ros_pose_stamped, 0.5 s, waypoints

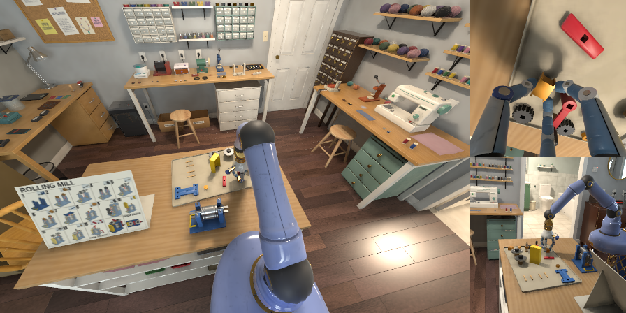R 566 9 37, 0 0 -100, 100 2 0, 29, tips 0 -28 150, 16 10 147, -17 10 146. Base. Camera 20 137 784, 69 -12 -72, -17 -98 0
pose: {position: {x: 0.5662, y: 0.0090, z: 0.0369}, orientation: {x: 0.702, y: 0.713, z: 0.001, w: 0.000}}
gripper: {position: 0.0289}
thumb: {thumb_x: 0.0000, thumb_y: -0.0281, thumb_z: 0.1499}
index: {index_x: 0.0164, index_y: 0.0105, index_z: 0.1470}
middle: {middle_x: -0.0171, middle_y: 0.0100, middle_z: 0.1461}
base: {forward: 0.0000, left: 0.0000, turn_left: 0.000}

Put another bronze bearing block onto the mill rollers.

pose: {position: {x: 0.5654, y: 0.0086, z: 0.0801}, orientation: {x: 0.702, y: 0.713, z: 0.003, w: 0.004}}
gripper: {position: 0.0144}
thumb: {thumb_x: 0.0000, thumb_y: -0.0200, thumb_z: 0.1478}
index: {index_x: 0.0155, index_y: 0.0037, index_z: 0.1452}
middle: {middle_x: -0.0160, middle_y: 0.0026, middle_z: 0.1447}
base: {forward: 0.0000, left: -0.0005, turn_left: 0.000}
